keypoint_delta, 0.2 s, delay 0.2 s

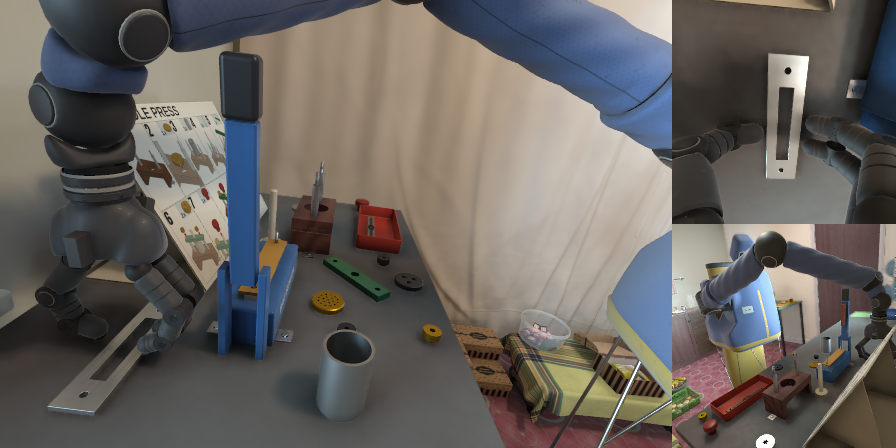R -217 299 328, 3 100 0, 100 -3 -4, 47, tips 0 -36 159, 15 34 161, -15 34 161. Base. Camera 316, 4 36 93, 99 -12 0

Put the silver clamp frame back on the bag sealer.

R500513500496499500505499500t500500500i500500500m500500500 B500500500
